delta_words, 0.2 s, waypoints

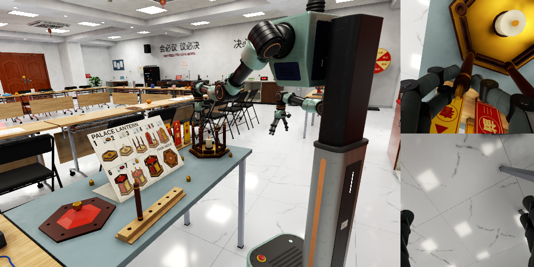R 524 421 1463, 0 100 0, -86 0 -50, 126, tips 0 -75 146, 12 74 147, -12 74 147. L -7 335 1389, 4 100 9, -31 10 -94, 6, tips 0 11 145, 12 -16 146, -12 -7 146. Base. Camera 1249, -1 28 96, 100 3 0

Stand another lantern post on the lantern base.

L right 0 open 5t500504500i500498500m500496500 B500500500
